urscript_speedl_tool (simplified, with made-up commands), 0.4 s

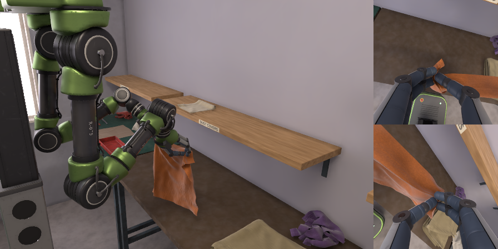R -7 488 1059, 59 70 40, 79 -61 -10, 0, tips 0 -6 143, 12 6 145, -12 6 145. L -128 487 1244, 45 84 30, 65 -8 -76, 0, tips 0 7 143, 12 -7 145, -12 -7 145. Base. Camera 1607, 0 33 94, 100 0 0

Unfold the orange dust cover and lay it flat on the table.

right: speedl(in_tool([-0.049, -0.074, -0.066, 0.13, -0.07, 0.00]), a=5)
right: rq_move(254)
right: set_thumb([0.000, 0.000, 0.000])
right: set_index([0.000, 0.000, 0.000])
right: set_middle([0.000, 0.000, 0.000])
left: speedl(in_tool([-0.106, -0.016, -0.045, 0.06, -0.34, -0.01]), a=5)
left: rq_move(255)
left: set_thumb([0.000, 0.000, 0.000])
left: set_index([0.000, 0.000, 0.000])
left: set_middle([0.000, 0.000, 0.000])
set_base([0.000, 0.000, 0.000])
